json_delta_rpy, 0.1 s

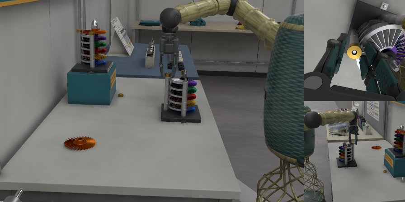R 590 -241 196, 0 0 -100, -98 -17 0, 35. Base. Camera 365 1388 579, 17 -94 -30, -98 -19 3

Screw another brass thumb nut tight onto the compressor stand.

{"arm": {"position": {"x": 0.2, "y": -0.4, "z": 0.2}, "rotation": {"roll": 0.2, "pitch": 0.2, "yaw": 11.0}, "grip": 0.32}}
